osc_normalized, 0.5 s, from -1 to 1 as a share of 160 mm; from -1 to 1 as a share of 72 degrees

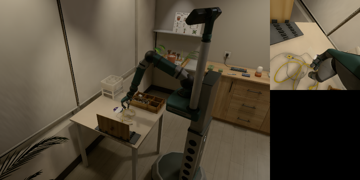R 580 102 102, -16 -11 -98, 94 28 -18, 13, tips 15 33 124, 24 61 126, 7 61 125. Base. Camera -329 1239 1151, 50 -70 -51, -82 -58 0

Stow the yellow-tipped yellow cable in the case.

[0.023, 0.221, -0.347, 0.006, -0.112, 0.081, 0.72, 0.000, 0.000, 0.000, 0.000, 0.000, 0.000, 0.000, 0.000, 0.000, 0.000, 0.000, 0.000]
